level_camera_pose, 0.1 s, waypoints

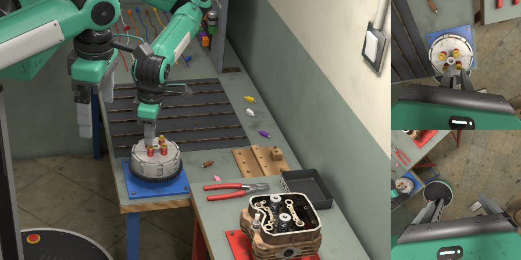R -141 636 978, 0 100 0, -20 0 -98, 110. L -67 995 1420, -1 100 -1, -15 -1 -99, 23. Base. Camera 1138, 3 56 83, 100 -5 0
R465659494500600500480500402110 L483749605499600499485499401023 B500500500

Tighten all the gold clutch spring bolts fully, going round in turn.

R465659495500600500480500402110 L484750603499600499484499401023 B500499500
